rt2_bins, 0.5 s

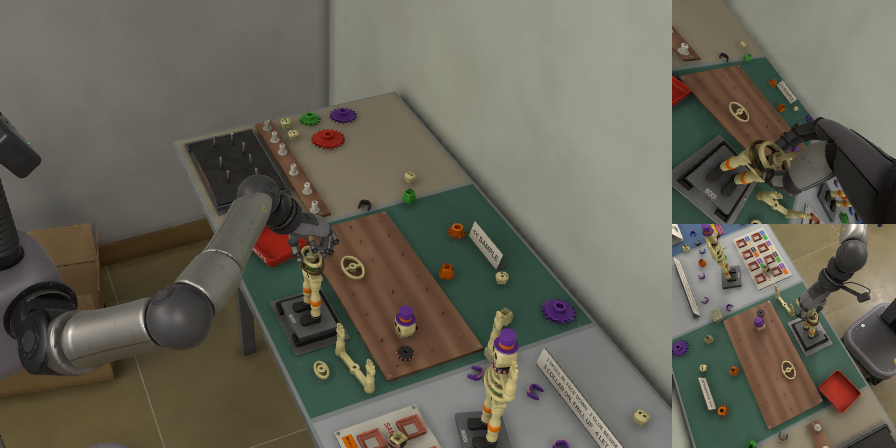R 532 -179 167, 0 0 -100, 98 -19 0, 30, tips 13 18 104, 20 60 105, 6 60 105, -9 34 53. Base. Camera -83 -1155 1245, 43 62 -66, 83 -56 1

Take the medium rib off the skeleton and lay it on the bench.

0 128 128 175 128 128 128 209 128 128 128 129 127 128 128 127 128 128 128 125 128 128 128
